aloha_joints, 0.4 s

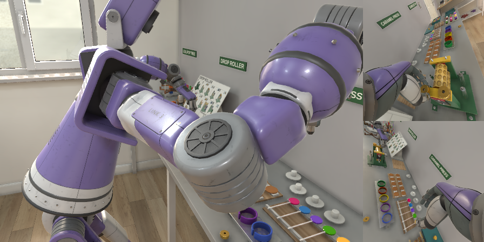R joints 85 82 -33 106 105 -85 -14, 422 -348 394, 1 0 -100, 76 64 0, 37, tips 15 21 124, 23 73 125, 6 73 125, -10 40 66. L joints 116 86 -109 89 125 -56 -65, 431 420 173, 0 0 -100, -58 82 0, 18, tips 16 -31 123, 24 -63 124, 5 -63 124, -10 -41 58. Torso joints 473. Base. Camera -26 -740 592, 32 88 -35, 94 -34 1
[2.024, 1.494, -1.900, 1.558, 2.177, -0.984, -1.140, 0.18, 0.016, -0.031, 0.123, 0.024, -0.063, 0.124, 0.005, -0.063, 0.124, -0.010, -0.041, 0.058, 1.477, 1.426, -0.568, 1.848, 1.832, -1.489, -0.247, 0.39, 0.015, 0.021, 0.124, 0.023, 0.073, 0.125, 0.006, 0.073, 0.125, -0.010, 0.040, 0.066, 0.473, 0.000, 0.000, 0.000]

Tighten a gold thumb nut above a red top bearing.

[1.982, 1.393, -1.869, 1.402, 2.285, -1.185, -1.464, 0.03, 0.018, -0.060, 0.111, 0.022, -0.049, 0.119, 0.006, -0.051, 0.118, -0.010, -0.042, 0.056, 1.476, 1.427, -0.568, 1.848, 1.833, -1.489, -0.248, 0.39, 0.015, 0.021, 0.124, 0.023, 0.073, 0.125, 0.006, 0.074, 0.125, -0.010, 0.040, 0.066, 0.473, 0.000, 0.000, 0.000]
